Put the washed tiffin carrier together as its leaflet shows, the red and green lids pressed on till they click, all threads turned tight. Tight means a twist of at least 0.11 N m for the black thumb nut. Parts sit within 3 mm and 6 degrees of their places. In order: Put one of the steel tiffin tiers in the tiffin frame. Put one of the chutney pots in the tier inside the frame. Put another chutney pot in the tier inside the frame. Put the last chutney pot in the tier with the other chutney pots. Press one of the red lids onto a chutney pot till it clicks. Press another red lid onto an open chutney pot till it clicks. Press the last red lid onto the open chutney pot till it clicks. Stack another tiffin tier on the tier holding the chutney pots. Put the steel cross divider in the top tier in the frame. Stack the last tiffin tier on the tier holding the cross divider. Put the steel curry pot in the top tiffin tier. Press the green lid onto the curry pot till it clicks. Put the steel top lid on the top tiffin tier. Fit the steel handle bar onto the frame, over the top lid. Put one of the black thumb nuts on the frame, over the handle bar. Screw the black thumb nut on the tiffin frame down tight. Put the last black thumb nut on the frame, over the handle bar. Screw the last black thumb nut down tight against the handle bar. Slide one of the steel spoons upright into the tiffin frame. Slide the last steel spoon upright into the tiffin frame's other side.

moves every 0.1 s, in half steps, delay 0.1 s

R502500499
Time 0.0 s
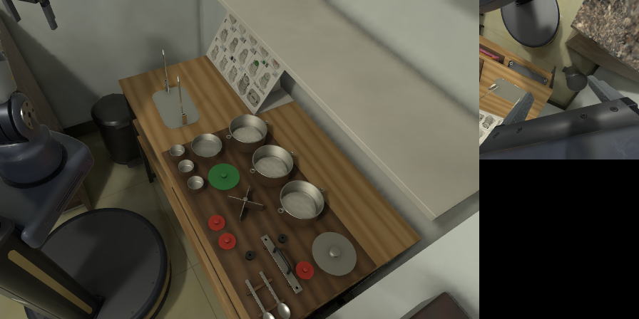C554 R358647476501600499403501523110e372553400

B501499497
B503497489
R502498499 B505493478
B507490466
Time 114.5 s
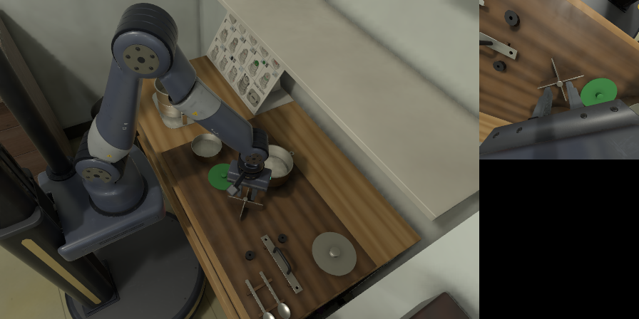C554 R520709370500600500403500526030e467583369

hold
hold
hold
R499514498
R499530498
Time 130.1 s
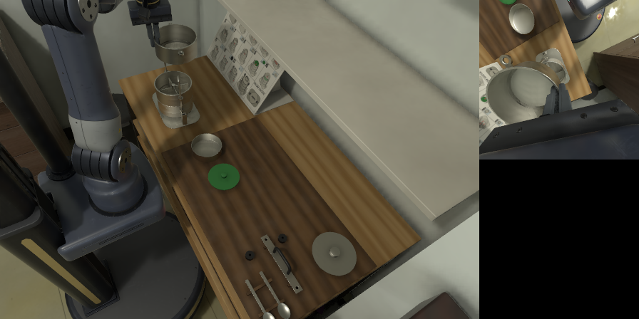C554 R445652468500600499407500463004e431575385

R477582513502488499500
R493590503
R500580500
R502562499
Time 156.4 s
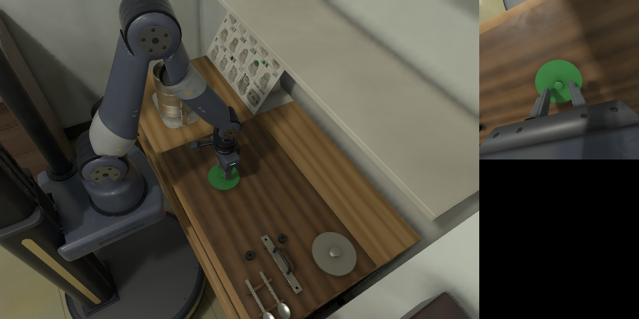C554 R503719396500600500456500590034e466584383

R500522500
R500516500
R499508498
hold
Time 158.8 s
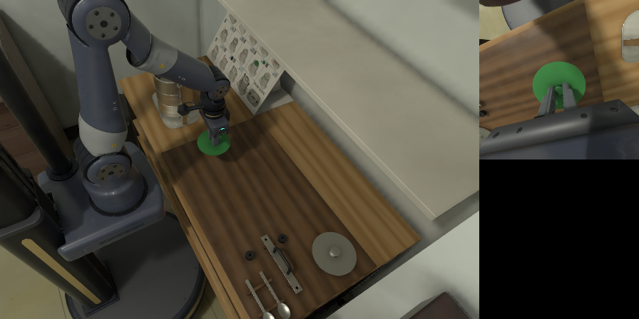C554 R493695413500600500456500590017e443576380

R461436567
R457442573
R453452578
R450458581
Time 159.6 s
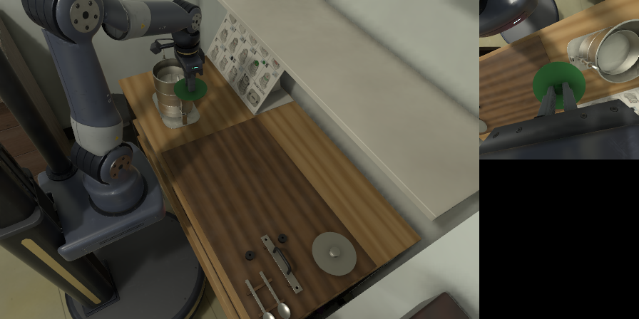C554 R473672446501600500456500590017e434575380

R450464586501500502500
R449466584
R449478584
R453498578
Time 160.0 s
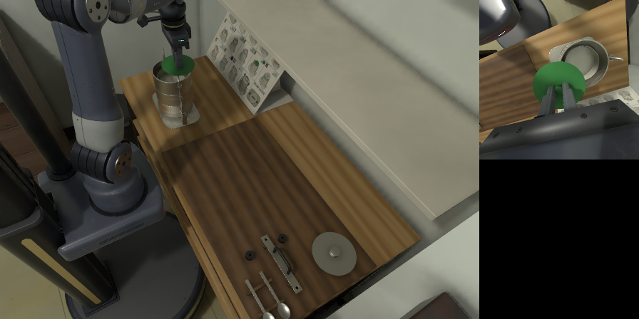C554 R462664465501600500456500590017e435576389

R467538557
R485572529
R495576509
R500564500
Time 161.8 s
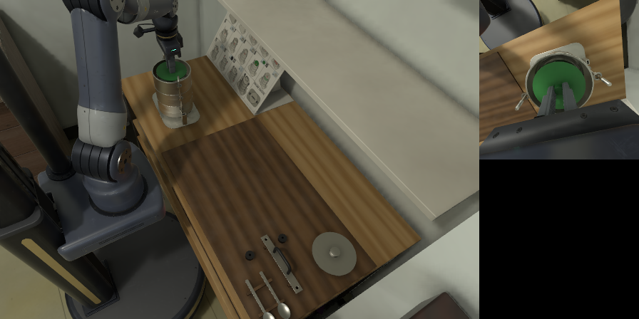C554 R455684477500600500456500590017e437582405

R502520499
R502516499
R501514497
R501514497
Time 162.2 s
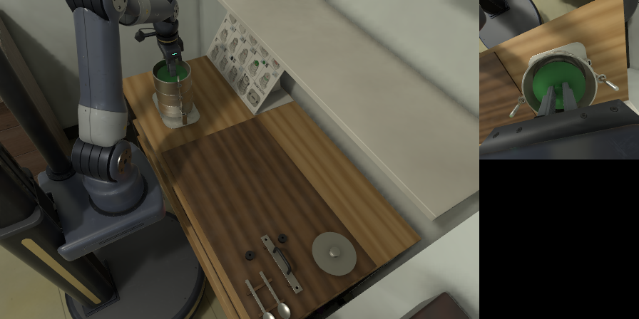C554 R455688477500600500456500590017e437583408

R499518498
R498520496
R498520496
hold
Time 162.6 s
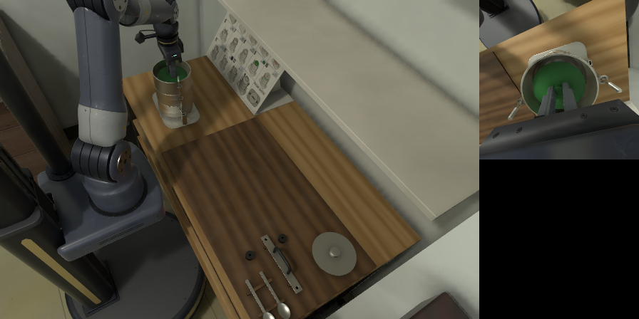C554 R455689477501600500456500590017e437583408

R498514496
R499508498
R499502498
R499498498
R497496499
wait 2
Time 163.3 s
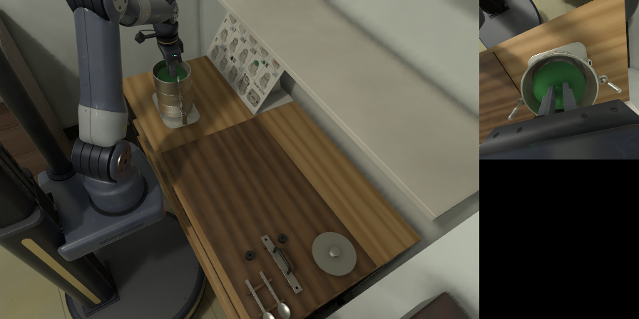C554 R455689477500600500456500590017e437583408

hold
R502498499500500500518
hold
R501498497
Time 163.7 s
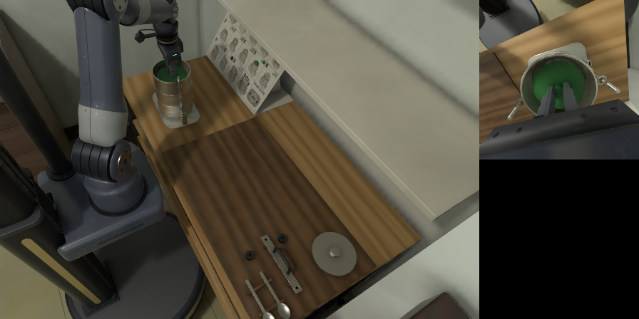C554 R455688478500600500456500590027e437583408

hold
hold
hold
R501490497
R502472495
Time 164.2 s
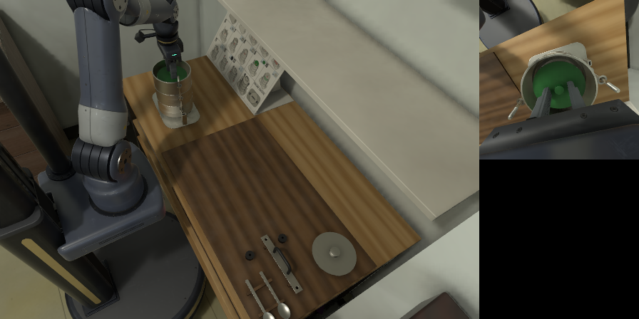C554 R455688478500600500456500590035e437583408

R511454486
R524438471
R537428456
R546424447
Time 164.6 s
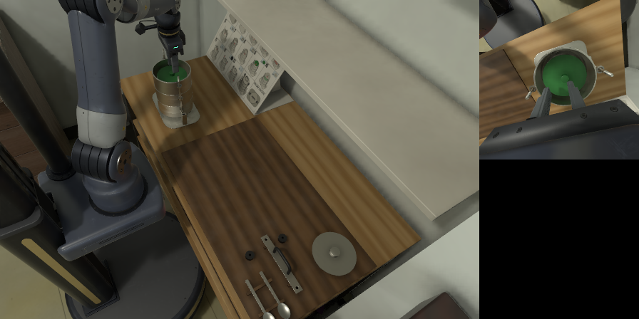C554 R458677474500600500456500590035e437580402

R552432440
R557442433
R563464428
R568486424
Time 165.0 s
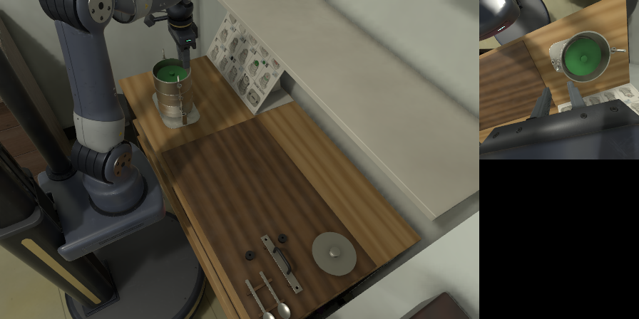C554 R470663460500600501456499590035e436576388

R570506423
R570522423
R570532423
R567534426
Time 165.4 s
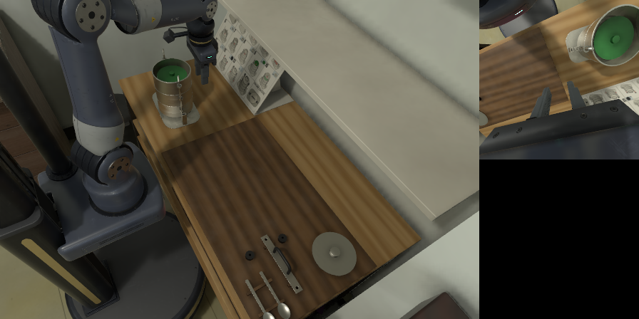C554 R487666441499600500456499590035e437575381

R569536426
R569536426
R570536423
R568534424
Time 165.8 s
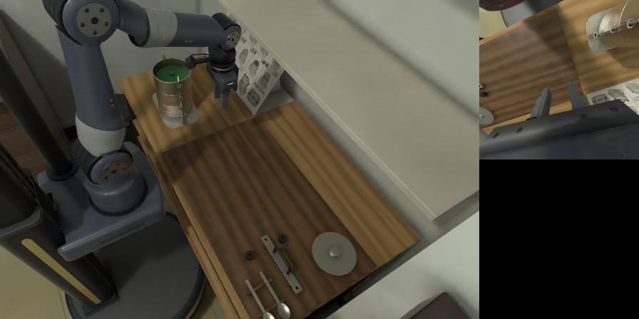C554 R500673427499600501456499590035e440575380

R569534426
R569534426
R569536426
R570536423
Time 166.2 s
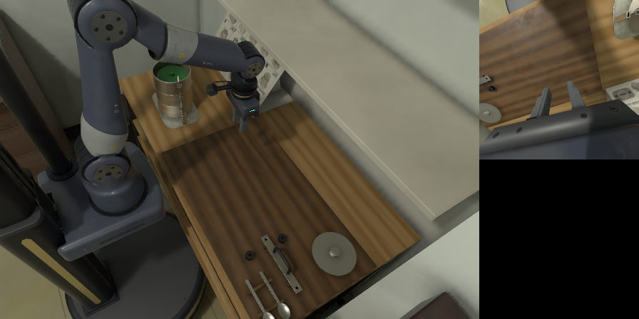C554 R515681410499600501456499590035e448577380

R570534423
R567534426
R569534426
R571534425
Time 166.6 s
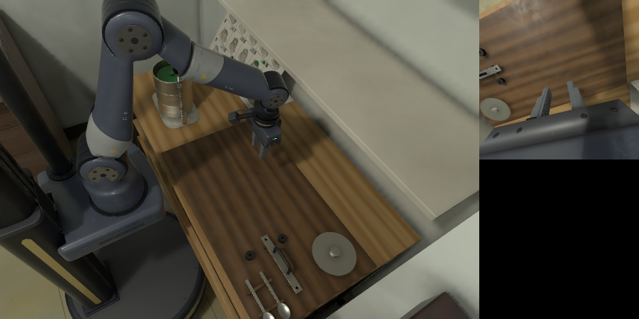C554 R530689394499600501456499590035e460580378

R569534426498500496500
R569536426
R571534425499500498500
R570534423
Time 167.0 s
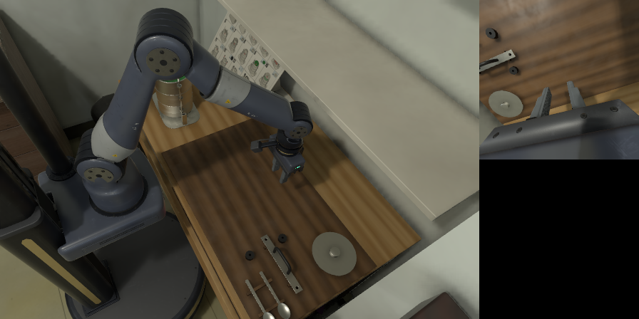C554 R545696377500600501456499590035e474587373

R568534424
R569534426
R569534426
R569534426
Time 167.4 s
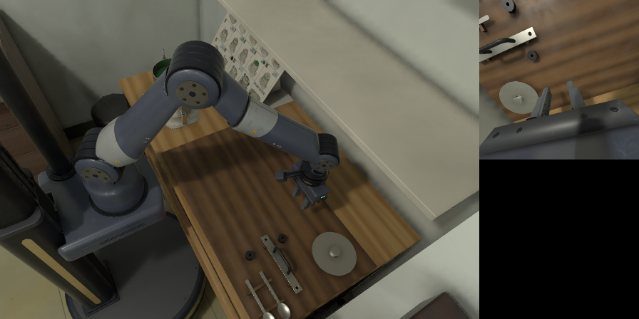C554 R560704361499600501456499590035e488596366

R565532427
R566532425
R565532427
R559530437
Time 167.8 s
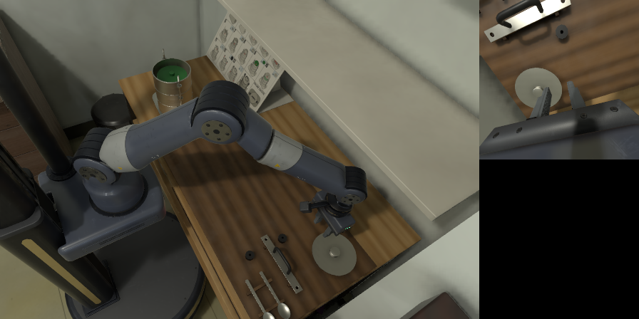C554 R577712342499600501456499590035e502615355

R547522449
R532514465
R518508478
R506504490
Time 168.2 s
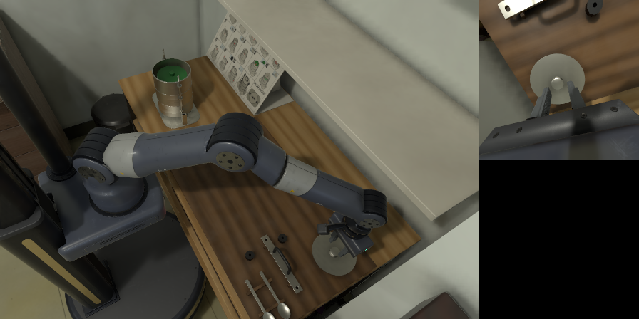C554 R584716334499600501456499590035e507624351

hold
R498498501
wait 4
R496498502
R495498504
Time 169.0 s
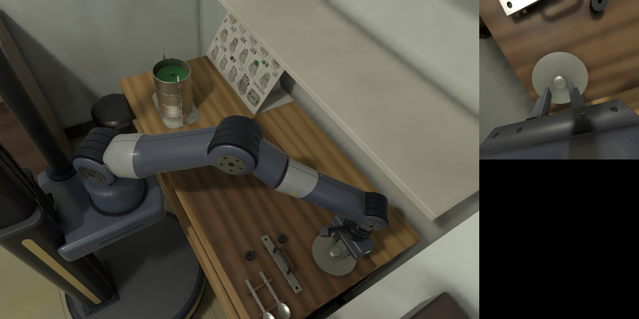C554 R585717333500600500456499590035e508626351

hold
hold
hold
R498508501500500500510
R496520502
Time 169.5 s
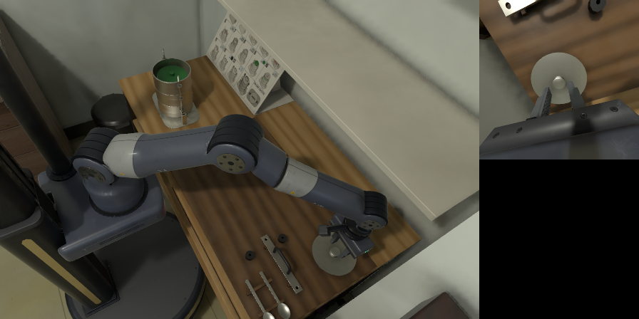C554 R584717334500600500456499590035e508625351

R496524502
R498524501
R498522501
R498518501
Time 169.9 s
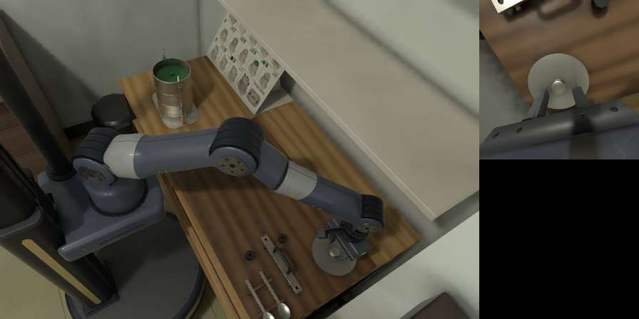C554 R584722334500600500456499590045e509628351

R498508501
hold
hold
R498498501500500500460
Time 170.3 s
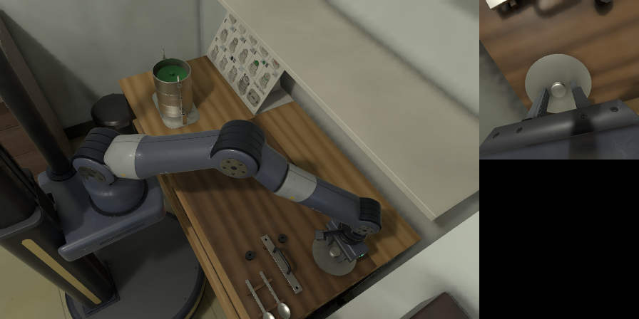C554 R584724334500600500456499590045e509629351

R498498501500500500460
R498498501500500500460
hold
hold
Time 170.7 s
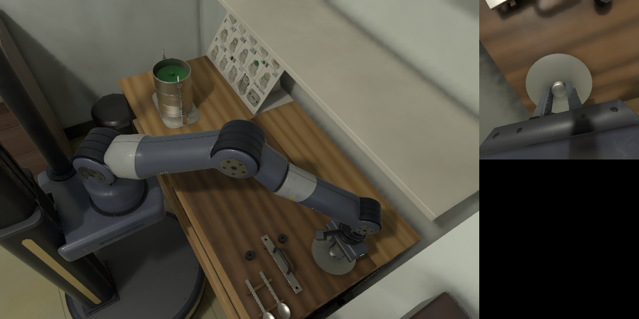C554 R584724334499600500456499590027e509629351

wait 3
R494482505
R484468514
R465460534
R448458553
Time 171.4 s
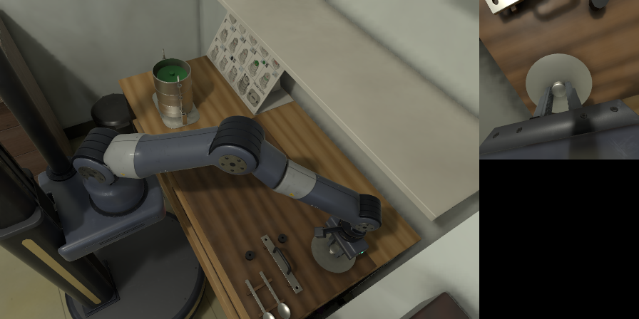C554 R582720336500600500456499590027e506622353

R437454567
R433454574
R431456574
R429456575
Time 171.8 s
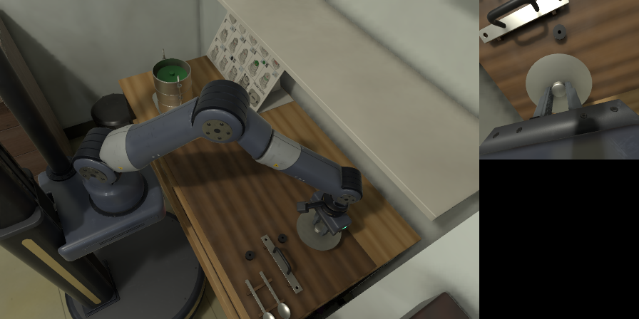C554 R569711351500600500456500590027e495605361

R429456575
R431454574
R430456573
R431460574
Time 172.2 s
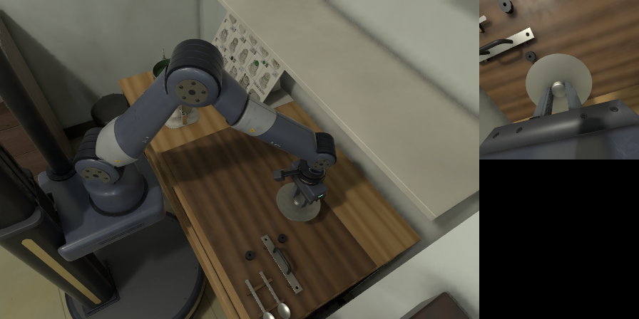C554 R555703366500600500456500590027e485595368

R428462578
R429464575
R427468576
R429470575
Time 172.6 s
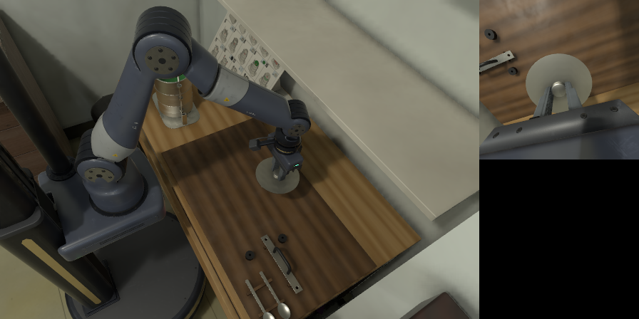C554 R540694383500600500456500590027e471585375

R428470578
R428472578
R428472578
R428472578
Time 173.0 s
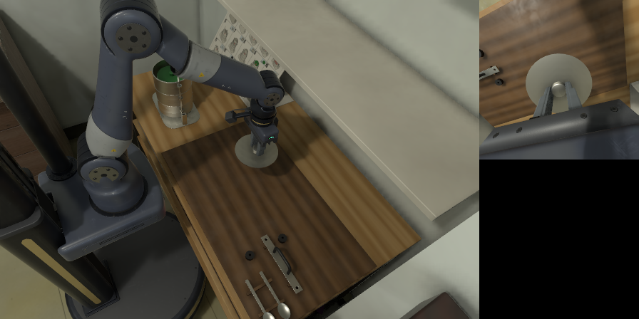C554 R525688400500600500456500590027e458580379

R429472580
R428472578
R428472578
R430472577
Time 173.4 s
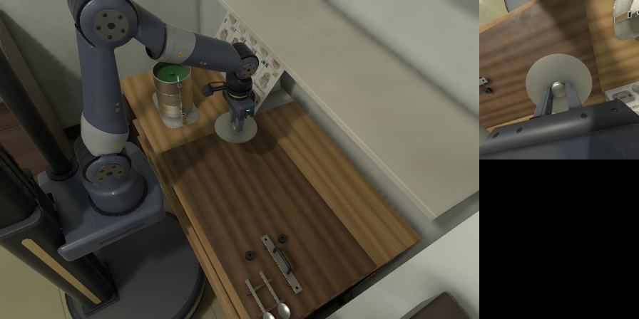C554 R507681419501600499456501590027e445576381

R431472579
R429470580
R430470577
R429470580
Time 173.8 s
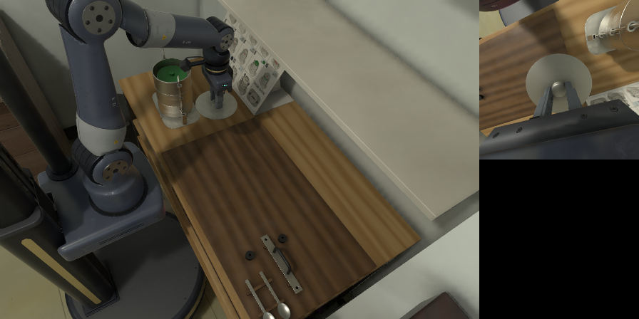C554 R493676434501600499456501590027e440576382

R431472579502500504500
R429470580
R431472579
R427470581
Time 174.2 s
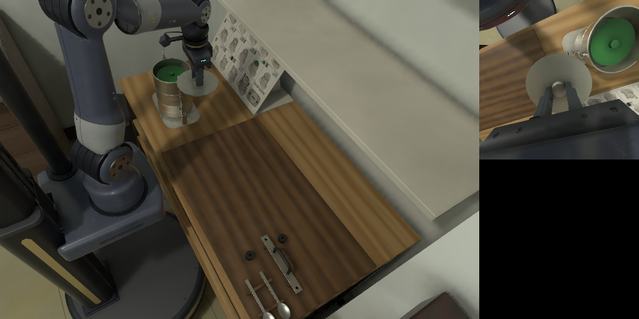C554 R478670451500600500456500590027e437576385

R429472580
R430476577
R435496573
R444518564
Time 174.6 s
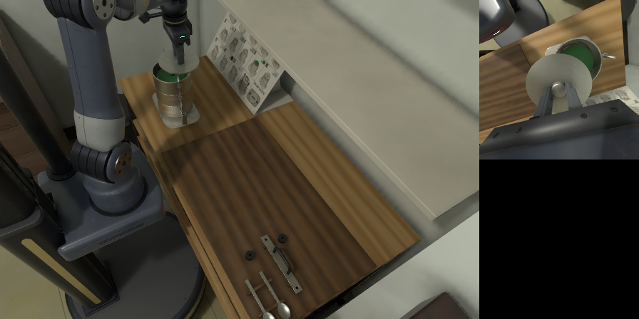C554 R460664471500600500456500590027e435578396

R467540538
R490554511
R502550499
R502536499
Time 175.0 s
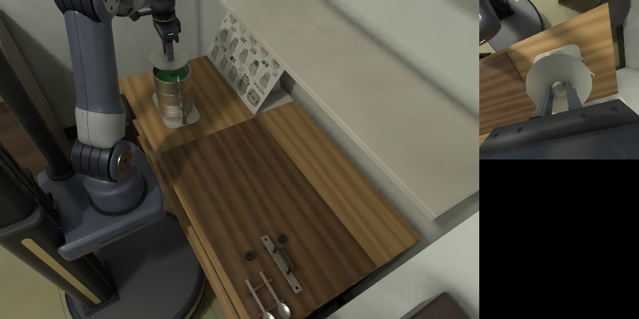C554 R454674478500600500456500590027e436580402

R502520499
hold
hold
hold
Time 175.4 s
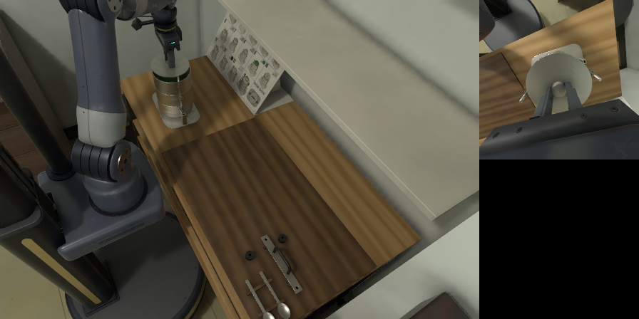C554 R454678478500600500456500590027e436581404

hold
hold
hold
R502498495
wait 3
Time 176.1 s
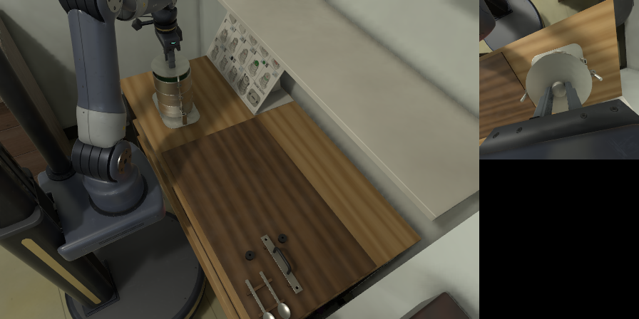C554 R454678478500600500456500590027e436581403

R501506497
R503516496
R503518496
R501514497
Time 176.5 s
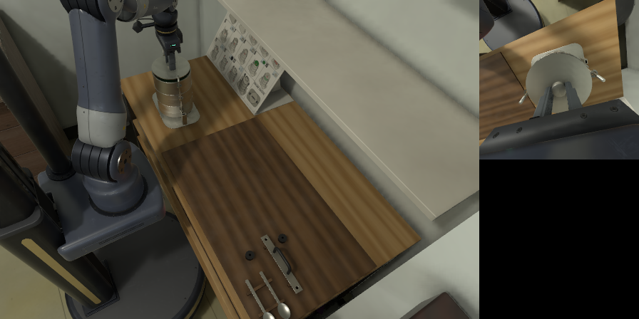C554 R455680478500600500456500590027e436581404

R499510498
R499506498
R501502497
R501500497
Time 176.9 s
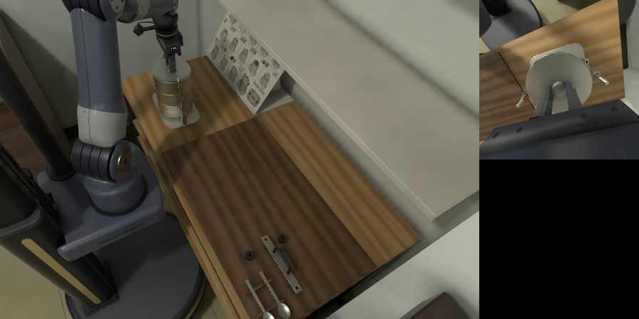C554 R455682478500600500456500590027e437582405

hold
hold
R501500497500500500517
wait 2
R499498498
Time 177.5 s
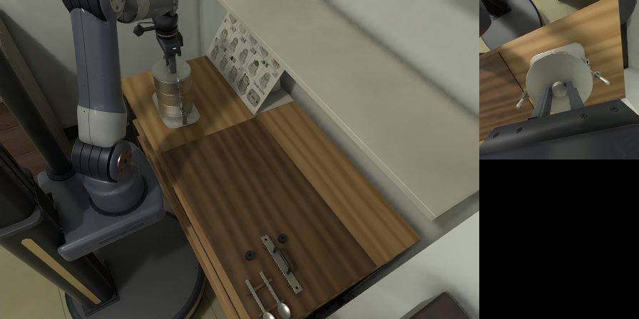C554 R455683477500600500456500590036e437582405

hold
hold
R501488497
R504472494
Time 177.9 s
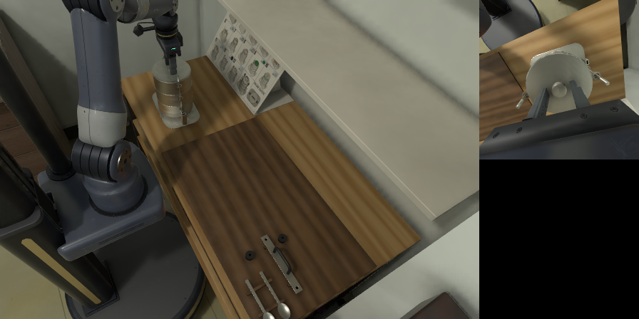C554 R454682477500600500456500590044e437582405

R512456479500494500500
R522448458500486500500
R535444437500478500500
R543448427500474500500
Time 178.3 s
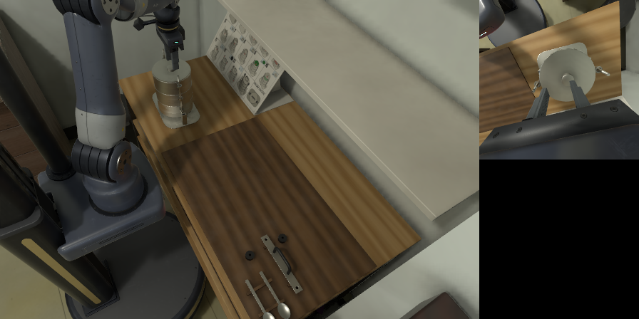C554 R458673471500600500450500587044e436579398

R549458417500472500500
R552476409499472498500
R554498408499472498500
R554514408499472498500
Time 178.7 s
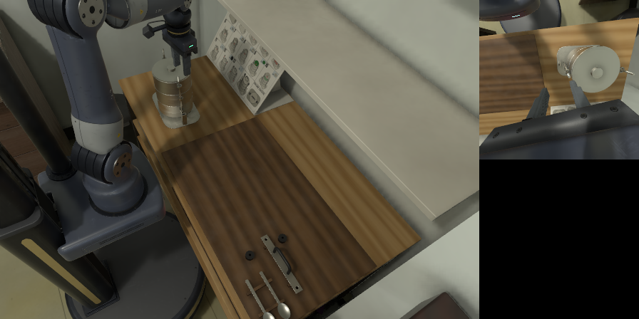C554 R469665453500600501433499574044e434575383

R554524408499474498500
R554528408499474498500
R553528411499474498500
R553530411497474499500
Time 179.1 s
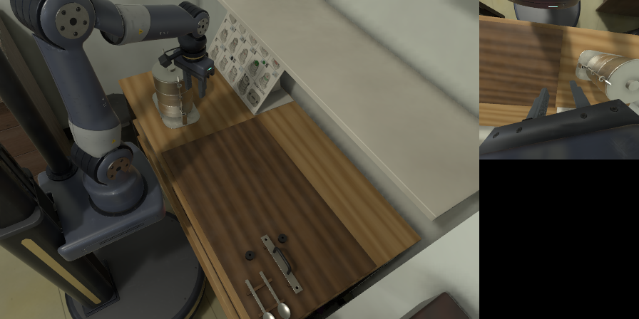C554 R481670433500600501419499559044e432574375

R553530411497474499500
R555530410499472498500
R555530410499474498500
R555530410497474499500
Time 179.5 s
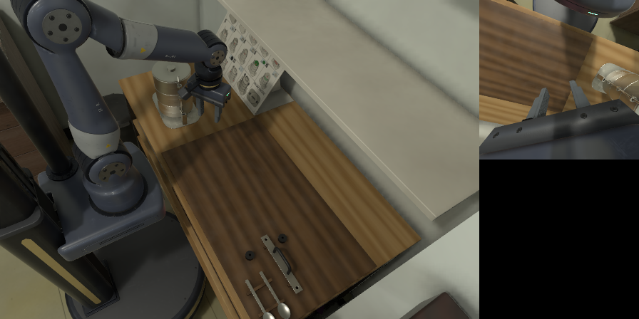C554 R493677411499600501408499539044e432574372

R555530410497474499500
R553530411499474498500
R554530408499472498500
R555530410497474499500
